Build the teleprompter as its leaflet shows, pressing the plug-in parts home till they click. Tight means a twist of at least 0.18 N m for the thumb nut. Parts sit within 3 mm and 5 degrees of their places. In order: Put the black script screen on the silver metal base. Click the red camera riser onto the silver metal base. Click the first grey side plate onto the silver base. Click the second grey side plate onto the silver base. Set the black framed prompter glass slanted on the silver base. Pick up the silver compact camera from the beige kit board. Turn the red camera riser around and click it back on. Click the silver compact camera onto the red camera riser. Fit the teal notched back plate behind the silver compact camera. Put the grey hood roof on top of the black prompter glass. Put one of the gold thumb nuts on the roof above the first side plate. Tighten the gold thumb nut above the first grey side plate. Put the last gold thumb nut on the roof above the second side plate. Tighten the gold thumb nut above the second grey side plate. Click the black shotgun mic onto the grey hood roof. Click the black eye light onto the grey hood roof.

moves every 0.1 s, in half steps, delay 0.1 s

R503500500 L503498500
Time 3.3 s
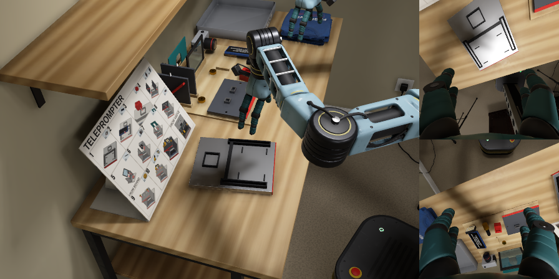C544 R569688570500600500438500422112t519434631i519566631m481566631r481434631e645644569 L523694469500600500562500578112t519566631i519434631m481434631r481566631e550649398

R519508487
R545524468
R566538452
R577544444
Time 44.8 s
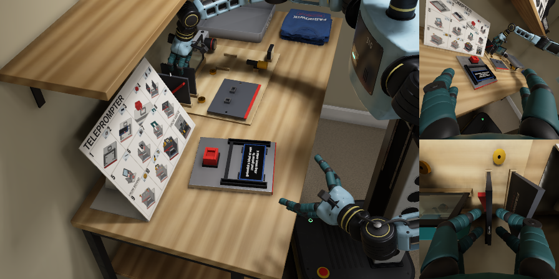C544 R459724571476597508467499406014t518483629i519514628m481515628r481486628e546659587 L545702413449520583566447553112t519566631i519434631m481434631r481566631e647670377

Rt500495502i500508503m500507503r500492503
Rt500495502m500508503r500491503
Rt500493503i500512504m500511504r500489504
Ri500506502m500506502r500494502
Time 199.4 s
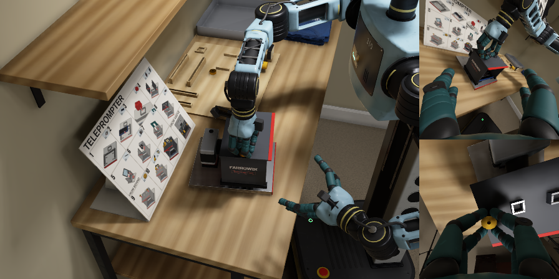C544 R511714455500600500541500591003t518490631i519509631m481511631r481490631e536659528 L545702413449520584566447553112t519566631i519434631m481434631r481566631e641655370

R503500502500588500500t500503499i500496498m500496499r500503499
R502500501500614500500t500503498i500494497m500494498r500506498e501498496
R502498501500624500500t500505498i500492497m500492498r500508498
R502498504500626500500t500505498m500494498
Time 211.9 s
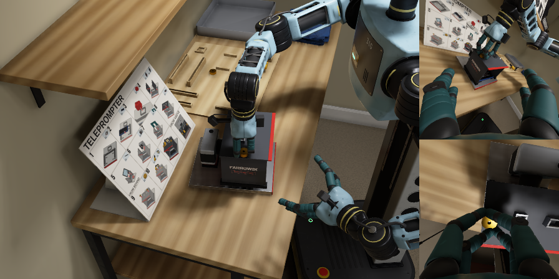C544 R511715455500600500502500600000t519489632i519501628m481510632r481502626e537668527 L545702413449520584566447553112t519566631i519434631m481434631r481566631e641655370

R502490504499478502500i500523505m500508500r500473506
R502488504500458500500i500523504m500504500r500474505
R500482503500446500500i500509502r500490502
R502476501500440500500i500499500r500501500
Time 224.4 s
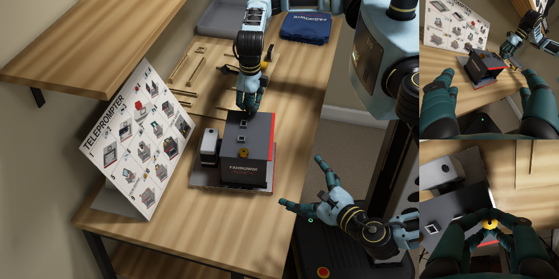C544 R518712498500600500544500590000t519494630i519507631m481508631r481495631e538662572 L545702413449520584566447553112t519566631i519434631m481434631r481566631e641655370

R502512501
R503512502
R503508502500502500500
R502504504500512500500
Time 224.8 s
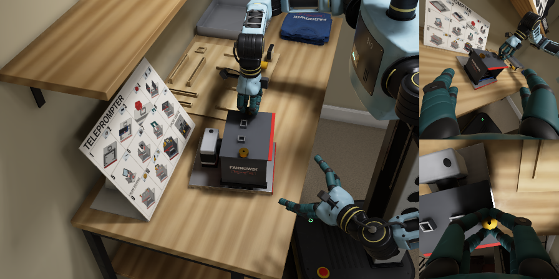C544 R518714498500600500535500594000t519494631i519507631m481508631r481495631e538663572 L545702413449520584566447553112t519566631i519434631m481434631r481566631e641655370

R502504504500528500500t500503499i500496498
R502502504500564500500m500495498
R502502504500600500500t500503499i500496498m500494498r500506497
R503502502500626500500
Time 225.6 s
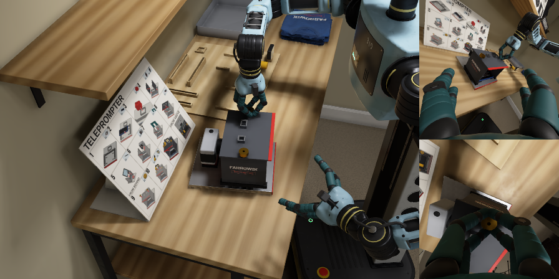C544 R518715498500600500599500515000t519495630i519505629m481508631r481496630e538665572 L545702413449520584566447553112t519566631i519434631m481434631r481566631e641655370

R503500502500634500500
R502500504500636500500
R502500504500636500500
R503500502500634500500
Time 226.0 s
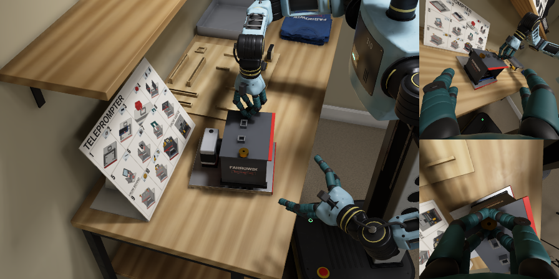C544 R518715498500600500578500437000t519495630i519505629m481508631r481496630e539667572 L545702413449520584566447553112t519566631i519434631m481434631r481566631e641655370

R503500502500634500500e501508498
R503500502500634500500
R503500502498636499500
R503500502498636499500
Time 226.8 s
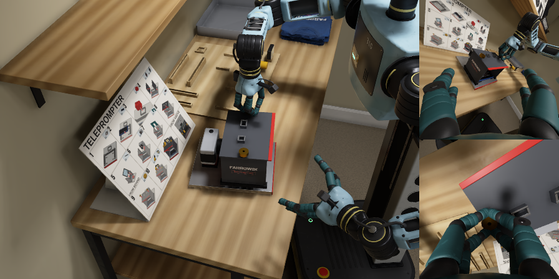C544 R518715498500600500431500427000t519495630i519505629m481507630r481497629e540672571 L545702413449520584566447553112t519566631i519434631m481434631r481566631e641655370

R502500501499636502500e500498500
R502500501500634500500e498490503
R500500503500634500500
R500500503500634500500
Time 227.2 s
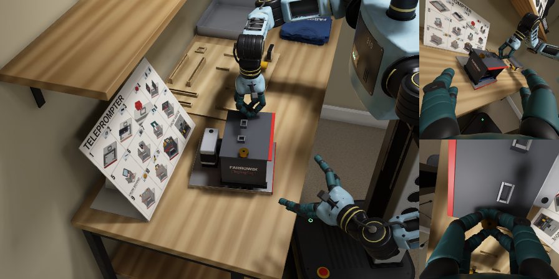C544 R518715498500600500400500501000t519495630i519505629m481507630r481497629e540673571 L545702413449520584566447553112t519566631i519434631m481434631r481566631e641655370

R503500502500636500500e500500500
R502500504500636500500e499492502
R502500504500636500500
R502500504500634500500
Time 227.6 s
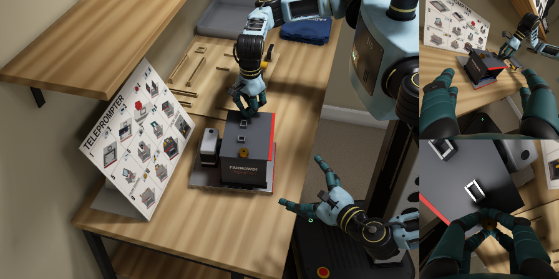C544 R518715498500600500426500568000t519495630i519505629m481507630r481497629e540673571 L545702413449520584566447553112t519566631i519434631m481434631r481566631e641655370

R503500502500626500500e502512497
R503500502500588500500
R503500502500546500500
hold
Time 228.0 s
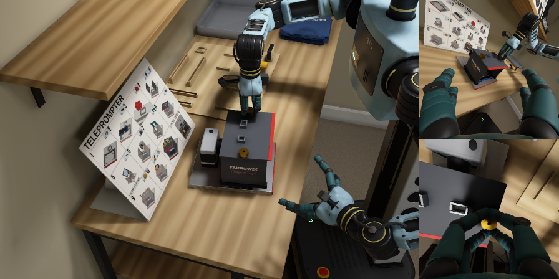C544 R518715498500600499495501600000t519495630i519504629m481506630r481497630e540675570 L545702413449520584566447553112t519566631i519434631m481434631r481566631e641655370

hold
hold
R502500504500498500500
Rt499500500i500501500m500499499r500500499
R502500504500496500500t499494500i500506501m500505500r500493501
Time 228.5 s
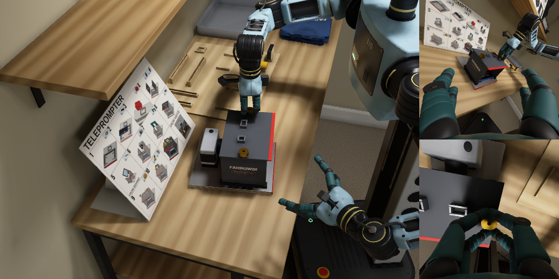C544 R518715498500600500498500600000t519495630i519504629m481506630r481497630e540675570 L545702413449520584566447553112t519566631i519434631m481434631r481566631e641655370

R503500502500488500500t499491501i500510502m500508501r500489502
R502500501500452500500t500491501i500511502m500509501r500488502
R502498501500412500500t500493501i500510502m500506501r500489502
R502498501500386500500t500497500i500505501r500495500
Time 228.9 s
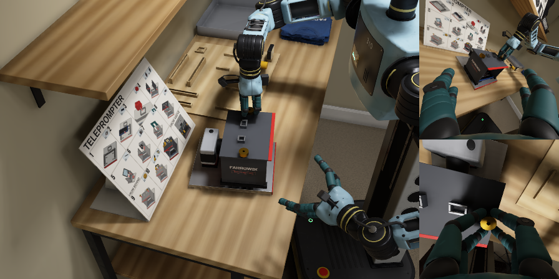C544 R518715499500600500493500600005t518488631i519510630m481511631r481491631e540674570 L545702413449520584566447553112t519566631i519434631m481434631r481566631e641655370

R502498501499376502500t500500499i500501500m500501500r500499500
R500498503499374502500t500501500e497480505
R500500503500372500500t500501500
R502500504500372500500i500499500
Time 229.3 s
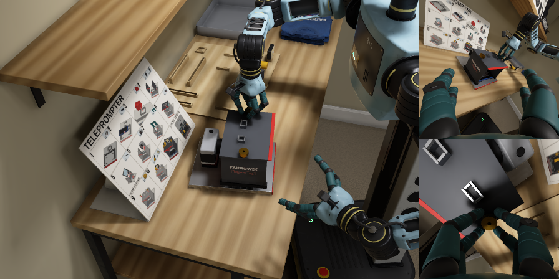C544 R518715498500600500432500573015t518484631i519516631m481515631r481484631e540672571 L545702413449520584566447553112t519566631i519434631m481434631r481566631e641655370

R502500501500372500500
R502498501500374500500
R502498501500374500500
R503498502500374500500e496484502
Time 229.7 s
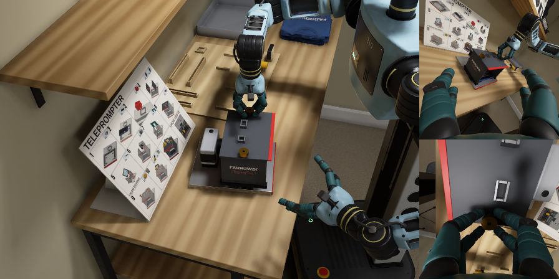C544 R518715498500600500400500503014t518485631i519515631m481515631r481484631e539670571 L545702413449520584566447553112t519566631i519434631m481434631r481566631e641655370

R503500502500372500500
R502498501500372500500
R500498503500372500500
R500500503500374500500
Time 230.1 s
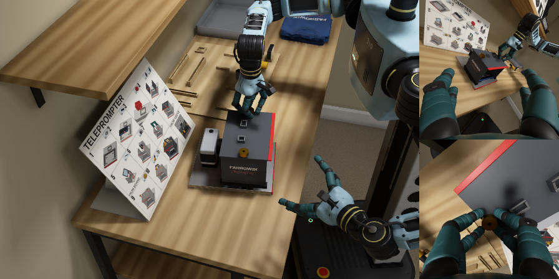C544 R518715498499600500434499425014t518485631i519515631m481515631r481484631e539667572 L545702413449520584566447553112t519566631i519434631m481434631r481566631e641655370

R502500501500374500500e497484500
R502500501500372500500
R502498501500372500500
R503498502500372500500
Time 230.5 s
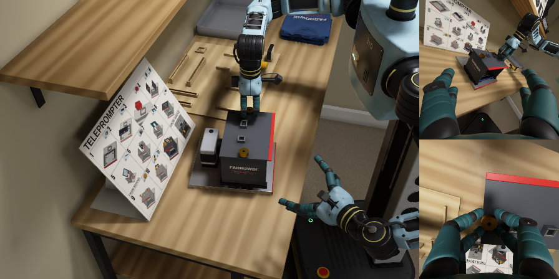C544 R518715498499600500506500400014t518485631i519515631m481515631r481484631e539665572 L545702413449520584566447553112t519566631i519434631m481434631r481566631e641655370

R503498502500374500500
R503500502500374500500
R500500503500374500500
R500500503500372500500e497484498
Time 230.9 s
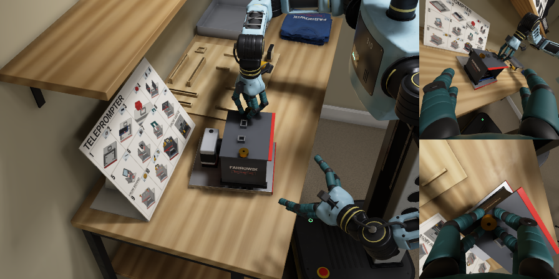C544 R518715498500600499574500433014t518485631i519515631m481515631r481484631e538664572 L545702413449520584566447553112t519566631i519434631m481434631r481566631e641655370

R502498501500372500500
R502498501499372502500
R503498502499372502500
R502498504499374502500
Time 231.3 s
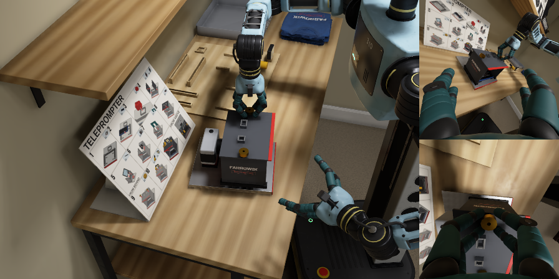C544 R518715498500600500600500505014t518485631i519515631m481515631r481484631e538662572 L545702413449520584566447553112t519566631i519434631m481434631r481566631e641655370

R500500503500374500500
R502500501500374500500
R502500501500380500500e498490499
R502498501499416502500
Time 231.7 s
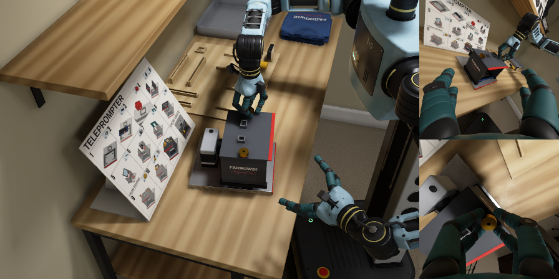C544 R518715498500600500574500567014t518485631i519515631m481515631r481484631e538661572 L545702413449520584566447553112t519566631i519434631m481434631r481566631e641655370

R503498502499456502500
hold
hold
R500500503
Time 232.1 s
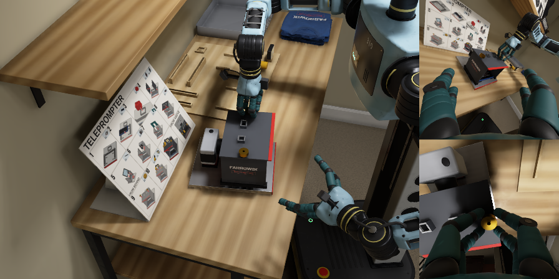C544 R518715498500600500535500594014t518485631i519515631m481515631r481484631e538660573 L545702413449520584566447553112t519566631i519434631m481434631r481566631e641655370

hold
Rt500505500i500494500m500495500r500506500
R502498501500502500500
R502496501t500505500m500495500r500506500
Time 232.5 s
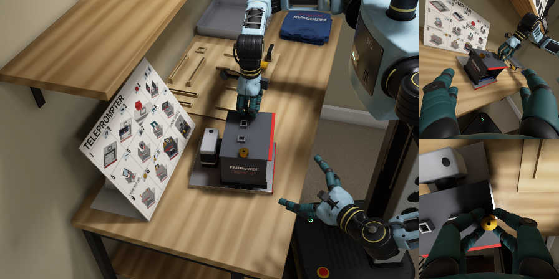C544 R518715498500600500535500594012t518486631i519514631m481515631r481485631e538660573 L545702413449520584566447553112t519566631i519434631m481434631r481566631e641655370

R502494501500504500500t500505500i500494500m500495500r500506500
R500494503t500501500i500494500m500495500r500506500
R500494503500506500500t500502499i500498499m500498499r500503499
R500496503500514500500t500504497i500494496m500493496r500507496
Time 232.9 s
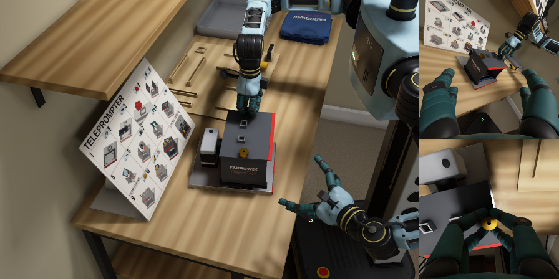C544 R518714498500600500537500593001t519491632i519508632m481510632r481491632e538660572 L545702413449520584566447553112t519566631i519434631m481434631r481566631e641655370

R502498501500548500500t500503498i500496497m500495497r500505496
R502498501500588500500r500505497
R502498501500614500500t500502500i500496499m500496499r500505498
R500498503502624501500i500496498m500495498
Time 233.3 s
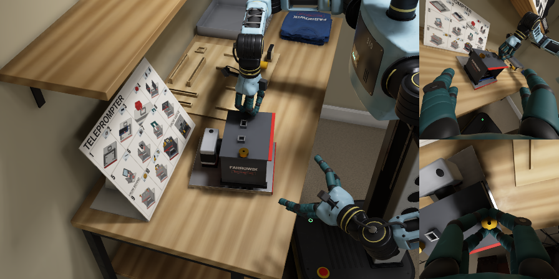C544 R518714498500600500559500580000t519492630i519506630m481508630r481494630e538661572 L545702413449520584566447553112t519566631i519434631m481434631r481566631e641655370

R500498503502626501500r500504498e500502500
R500498503500628500500t500503499i500496498r500504498
R502500501500628500500
R502498501500628500500
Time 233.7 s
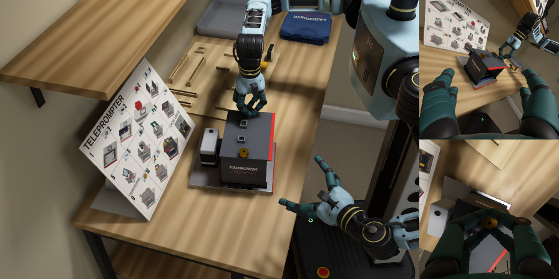C544 R518714498500600500599500517000t519493630i519506630m481507630r481495630e538662572 L545702413449520584566447553112t519566631i519434631m481434631r481566631e641655370

R502498501500626500500e500504497
R502498501500626500500r500503499
R502498501500626500500
R502498501500628500500
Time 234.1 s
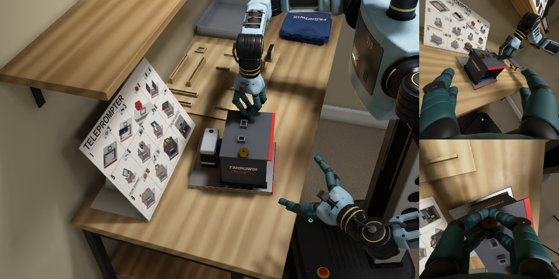C544 R518714498500600500582500442000t519493630i519506630m481507630r481496629e538663572 L545702413449520584566447553112t519566631i519434631m481434631r481566631e641655370

R502498501500628500500i500495498
R502498501500628500500e502508501
R502498501500626500500
R500498503499626502500
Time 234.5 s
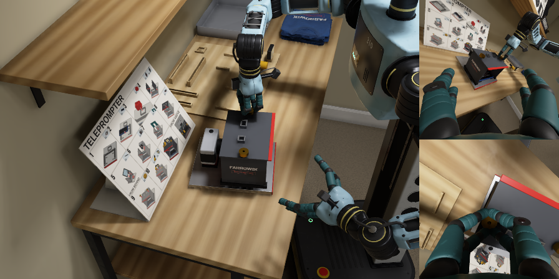C544 R518714498500600500517500401000t519493630i519505630m481507630r481496630e538665572 L545702413449520584566447553112t519566631i519434631m481434631r481566631e641655370

R500498503499626502500m500496499
R500498503500628500500e500504497
R500498503500628500500
R500498503500628500500
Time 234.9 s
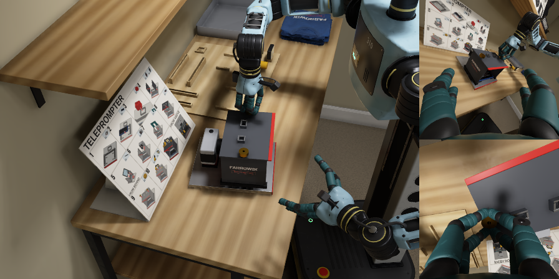C544 R518714498500600500443500418000t519493630i519504630m481506630r481496630e539666572 L545702413449520584566447553112t519566631i519434631m481434631r481566631e641655370

R500498503500626500500
R502498501500626500500
R502500501500626500500
R502498501500628500500e501508498
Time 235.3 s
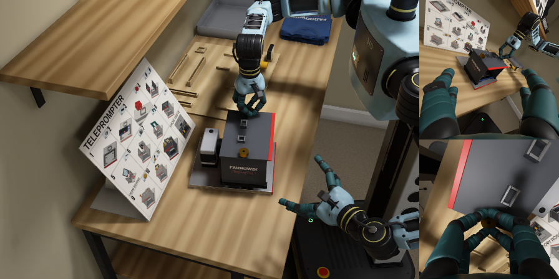C544 R518714498500600500404500472000t519493630i519504629m481506630r481495630e539668571 L545702413449520584566447553112t519566631i519434631m481434631r481566631e641655370

R502498501502628501500
R502498501500628503500
R502498501500626503500
R502498501499626502500
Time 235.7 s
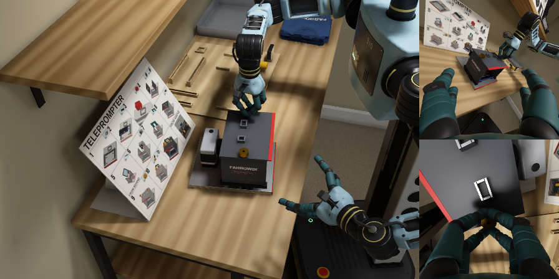C544 R518714498500600500412500548000t519493630i519504629m481506630r481495630e539670571 L545702413449520584566447553112t519566631i519434631m481434631r481566631e641655370

R502500501500628500500t500503499r500504498e502512497
R502498501500620500500
R502498501500584500500m500496498
hold
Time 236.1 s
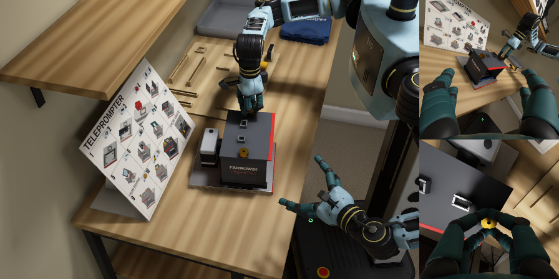C544 R518714498500600500480500598000t519494630i519504629m481506630r481496630e540673570 L545702413449520584566447553112t519566631i519434631m481434631r481566631e641655370

R500498503500514500500
hold
hold
hold
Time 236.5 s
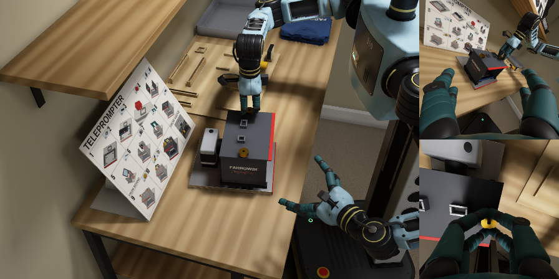C544 R518714498500600500498500600000t519494630i519504630m481506630r481496630e540673570 L545702413449520584566447553112t519566631i519434631m481434631r481566631e641655370

R502498501499498502500t500499500i500500499m500499500r500500499
R502498501499496502500t500495501i500506501m500505501r500494501
R500498503500488500500t500491501i500510501m500508501r500490501
R500498503500452500500t500492501i500511502m500509501r500490502
R502500501500412500500i500509501m500507500r500491501
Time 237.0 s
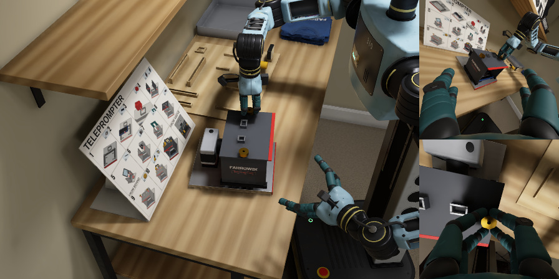C544 R518714498500600500496500600002t519490631i519508630m481509631r481492630e540673570 L545702413449520584566447553112t519566631i519434631m481434631r481566631e641655370

R502500501500386500500i500504501m500503500
R503500502500376500500i500501500r500499500e496482502
R503500502500374500500
R500498503500372500500i500499500
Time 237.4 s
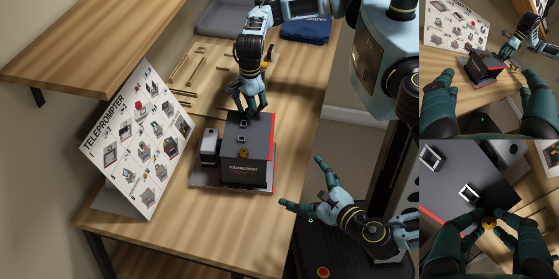C544 R518714498500600500439500580015t519485631i519516631m481515631r481484631e539672571 L545702413449520584566447553112t519566631i519434631m481434631r481566631e641655370

R500500503500372500500
R500498503498374499500
R502498501498374499500
R503498502500374500500e498486503
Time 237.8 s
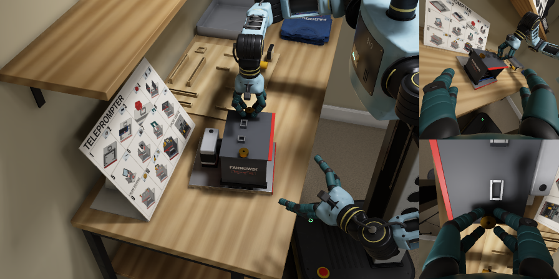C544 R518714498500600500400500504014t519485631i519515631m481515631r481485631e539669571 L545702413449520584566447553112t519566631i519434631m481434631r481566631e641655370

R503500502500372500500
R502500501500372500500
R502500501500372500500
R502498501500372500500e497484500
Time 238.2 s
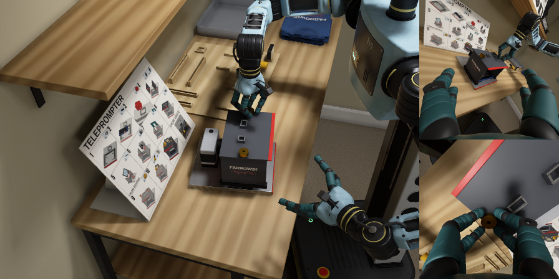C544 R518714498500600500426500432014t519485631i519515631m481515631r481485631e539667572 L545702413449520584566447553112t519566631i519434631m481434631r481566631e641655370

R502498501500374500500
R502498501500374500500
R503500502501374498500
R502498504500372500500
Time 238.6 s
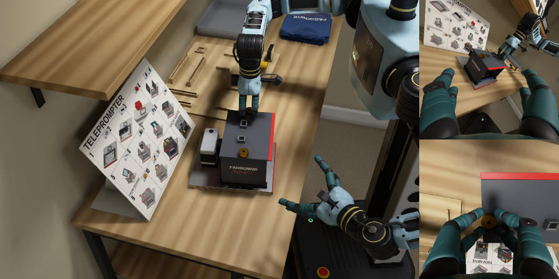C544 R518714498500600500495500400014t519485631i519515631m481515631r481485631e538665572 L545702413449520584566447553112t519566631i519434631m481434631r481566631e641655370

R500498503500372500500
R502498501500372500500e497486500
R502500501500374500500
R502500501500374500500
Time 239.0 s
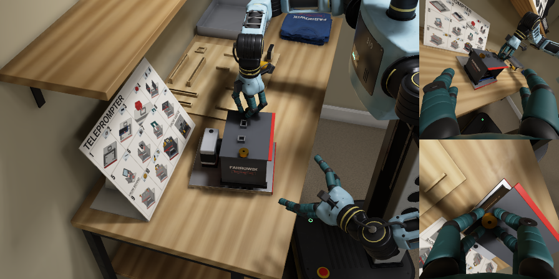C544 R518714498500600500567500426014t519485631i519515631m481515631r481485631e538664572 L545702413449520584566447553112t519566631i519434631m481434631r481566631e641655370

R502498501500372500500
R503500502500372500500
R503500502500372500500
R502500504500374500500e498488499
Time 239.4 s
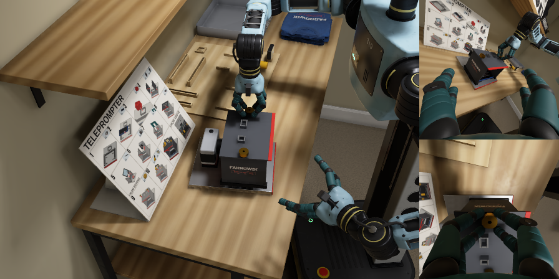C544 R518714498500600500600500495014t519485631i519515631m481515631r481485631e538662572 L545702413449520584566447553112t519566631i519434631m481434631r481566631e641655370

R500498503500374500500
R500498503500372500500
R502498501500372500500
R503500502500380500500
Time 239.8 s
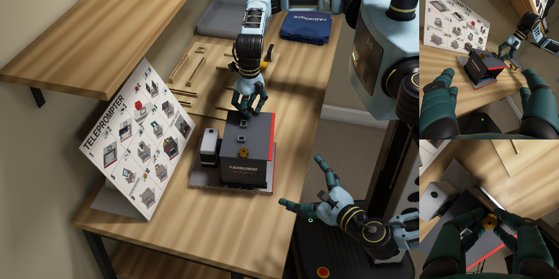C544 R518714498500600500574500567014t519485631i519515631m481515631r481485631e538661572 L545702413449520584566447553112t519566631i519434631m481434631r481566631e641655370

R503500502500416500500
hold
hold
hold
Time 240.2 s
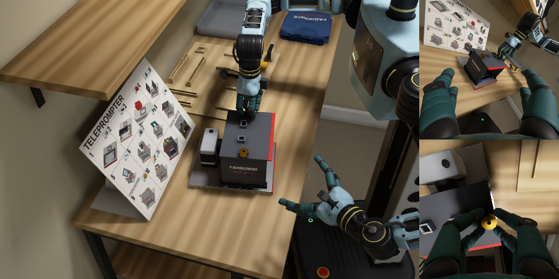C544 R518714498500600501536499593014t519485631i519515631m481515631r481485631e538660572 L545702413449520584566447553112t519566631i519434631m481434631r481566631e641655370

hold
R502498501497500500500t500506500i500495500m500495500r500505500
R502498501497502500500
Rt500506500i500495500m500495500r500505500
Rt500506500i500495500m500495500r500505500
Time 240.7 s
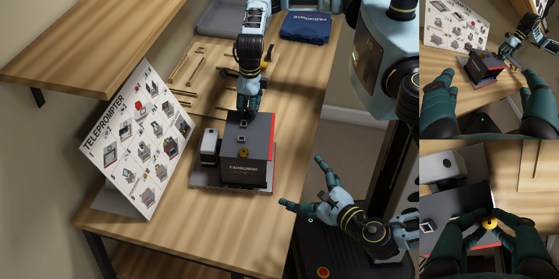C544 R518714498500600500536500593007t519489631i519512631m481513631r481488631e538660572 L545702413449520584566447553112t519566631i519434631m481434631r481566631e641655370

R503500502500504500500t500506500i500495500m500499500r500505500
R502500501500514500500i500495500r500505500
R502500501500550500500t500502498i500497498m500496498r500503498e500496503
R502500501500588500500t500503498i500494497m500492497r500505497
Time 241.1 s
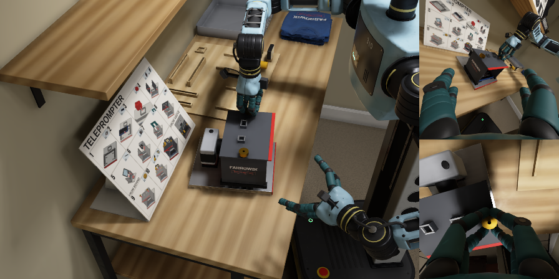C544 R518714498500600500539500592000t519494632i519508632m481511632r481492632e538661572 L545702413449520584566447553112t519566631i519434631m481434631r481566631e641655370

R502500504500614500500i500495497m500493498
R502498504500624500500t499504498i500494497m500494498r500504498
R502498504500626500500t499505498m500494498
R502498501500628500500i500494498r500505498
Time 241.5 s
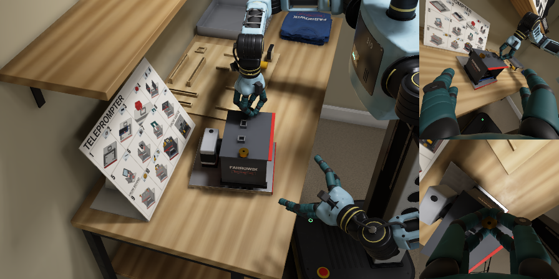C544 R518714498500600500590500544000t519494631i519507631m481508630r481494630e538661572 L545702413449520584566447553112t519566631i519434631m481434631r481566631e641655370

R502498501500628500500t500505498e500502500
R502498501500626500500
R502498501500626500500
R502498501498626499500r500503499
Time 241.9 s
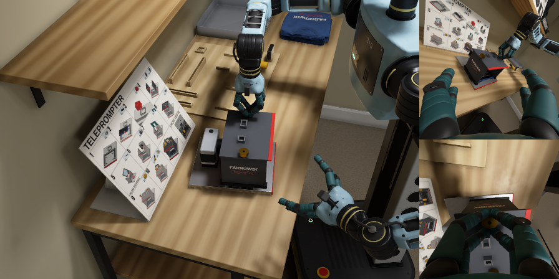C544 R518714498500600500595500469000t519494631i519507631m481506630r481496630e538662572 L545702413449520584566447553112t519566631i519434631m481434631r481566631e641655370

R502498501498628499500
R502498501500628500500
R502500501500628500500e500504500
R502500501500626500500
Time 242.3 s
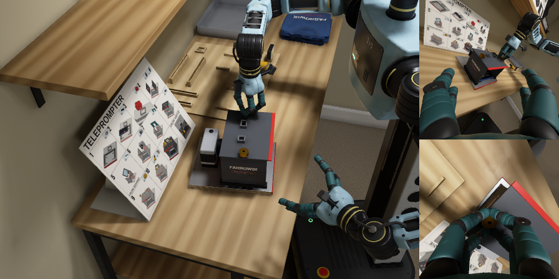C544 R518714498500600500545500411000t519494631i519507631m481506630r481495630e538664572 L545702413449520584566447553112t519566631i519434631m481434631r481566631e641655370

R502498501500626500500
R502498501498626499500
R502498501498628499500
R502498501500628500500
